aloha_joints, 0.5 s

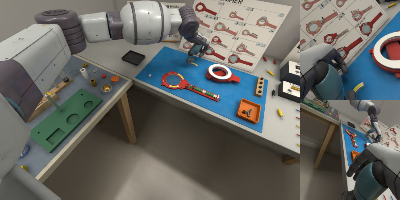R joints 60 91 -43 116 128 -50 -60, 541 -378 68, 1 19 -98, 39 90 18, 38, tips 21 29 153, 30 87 155, 6 87 154. L joints 106 38 -85 87 62 -54 31, 881 102 26, 1 0 -100, -91 41 -1, 29, tips 24 -24 133, 25 -92 135, 9 -55 92. Torso joints 420. Base. Camera 208 34 500, 53 27 -80, 46 -89 0
[1.856, 0.665, -1.479, 1.521, 1.086, -0.939, 0.538, 0.25, 0.024, -0.024, 0.133, 0.025, -0.092, 0.135, 0.009, -0.055, 0.092, 1.042, 1.581, -0.758, 2.020, 2.236, -0.869, -1.042, 0.32, 0.021, 0.029, 0.153, 0.030, 0.087, 0.155, 0.006, 0.087, 0.154, 0.420, 0.000, 0.000, 0.000]

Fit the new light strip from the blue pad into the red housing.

[1.849, 0.668, -1.497, 1.563, 1.061, -0.932, 0.574, 0.14, 0.024, -0.031, 0.134, 0.026, -0.082, 0.135, 0.009, -0.055, 0.092, 1.040, 1.579, -0.760, 2.019, 2.235, -0.868, -1.043, 0.32, 0.022, 0.029, 0.154, 0.030, 0.088, 0.155, 0.006, 0.087, 0.154, 0.421, 0.000, 0.000, 0.000]
